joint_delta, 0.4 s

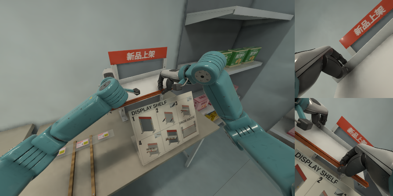R joints 64 33 -25 122 42 -95 33, 546 -170 354, 32 14 -94, 91 24 34, 5, tips 15 34 124, 20 53 125, 8 54 125. L joints 74 10 -58 101 -15 -96 62, 639 62 367, 69 15 -71, -69 -18 -70, 0, tips 16 -38 123, 22 -52 125, 2 -51 124. Torso joints 276. Base. Head -12 35. Camera 167 -19 588, 80 -17 -57, -21 -98 0

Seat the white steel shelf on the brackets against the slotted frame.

R504497499499500496503495t506536482i499478488m498486493 L498505499504496503501500t504470484i497522488m503509495 B495424504
